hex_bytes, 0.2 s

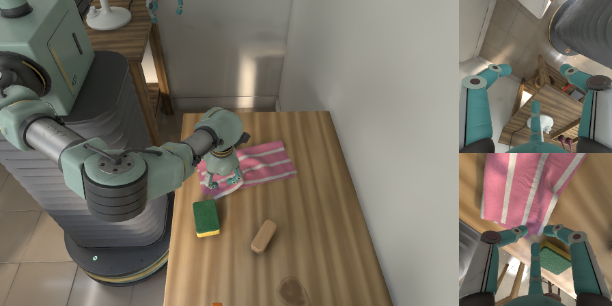R -26 734 508, -3 99 10, 25 10 -96, 31, tips 0 -24 147, 21 12 147, -20 12 147. L -228 507 1037, 0 100 0, -40 0 -92, 89, tips 0 53 147, 45 -26 147, -46 -27 147. Camera 1602, 0 77 63, 100 0 0

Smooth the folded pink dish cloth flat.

9167DE8127D784A769C6D8008008008008008008008008008008008008008008005E7800800800800800800800800800
